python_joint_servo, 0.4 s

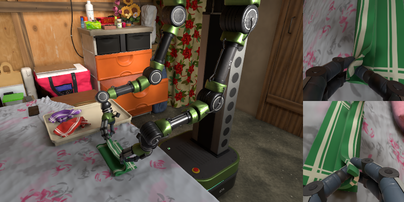R joints 6 16 67 25 -94 -43, 601 -129 534, 43 69 -58, 71 14 69, 0, tips 0 -7 145, 12 3 147, -12 3 146. L joints -1 13 73 24 -87 -24, 616 90 534, 57 -55 -61, -72 3 -69, 0, tips 0 8 143, 12 -5 146, -12 -4 146. Torso joints 399. Base. Camera 947 809 1192, -51 -75 -41, -82 57 0
right.servo_j([0.111, 0.287, 1.164, 0.438, -1.640, -0.752])
right.gripper.move(0.000)
right.move_thumb(0.000, -0.007, 0.145)
right.move_index(0.012, 0.003, 0.147)
right.move_middle(-0.012, 0.003, 0.146)
left.servo_j([-0.021, 0.224, 1.275, 0.415, -1.522, -0.424])
left.gripper.move(0.000)
left.move_thumb(0.000, 0.008, 0.143)
left.move_index(0.012, -0.005, 0.146)
left.move_middle(-0.012, -0.004, 0.146)
torso.move(0.399)
base.move(0.000, 0.000, 0.000)

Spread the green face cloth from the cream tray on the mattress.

right.servo_j([0.103, 0.418, 1.036, 0.436, -1.636, -0.745])
right.move_thumb(0.000, 0.022, 0.127)
right.move_index(0.012, -0.020, 0.134)
right.move_middle(-0.012, -0.017, 0.134)
left.servo_j([-0.025, 0.352, 1.160, 0.410, -1.531, -0.416])
left.move_thumb(0.000, -0.016, 0.129)
left.move_index(0.012, 0.017, 0.134)
left.move_middle(-0.012, 0.017, 0.134)
